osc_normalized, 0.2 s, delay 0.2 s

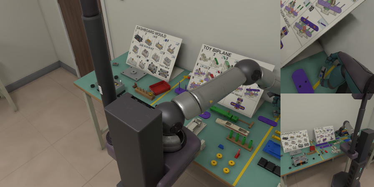R 731 -215 45, 3 2 -100, 88 47 3, 55, tips 15 12 125, 24 82 126, 6 82 125, -10 40 66, -22 39 59. Base. Camera -383 -352 941, 53 57 -63, 69 -72 -8

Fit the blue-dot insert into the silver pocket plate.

[-0.003, 0.003, -0.022, 0.000, 0.000, 0.000, 0.20, 0.000, 0.019, 0.000, 0.000, -0.029, 0.000, 0.000, -0.023, 0.000, 0.000, 0.000, 0.000, 0.000, 0.000, 0.000, 0.000, 0.000, 0.000]
